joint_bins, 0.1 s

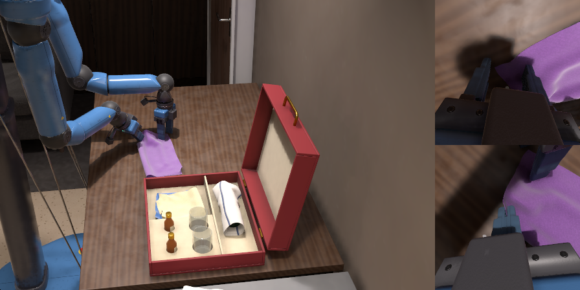R joints -58 -1 84 -13 -47 16, 363 170 24, 46 42 -79, 73 -68 6, 2. L joints -1 6 83 1 -90 -34, 469 201 13, -2 -2 -100, -58 -81 3, 52. Torso joints 771. Base. Camera 346 -1741 1172, 15 83 -53, 99 -16 1

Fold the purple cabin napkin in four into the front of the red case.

128 128 128 128 128 128 0 128 128 128 128 128 128 140 128 128 128 128
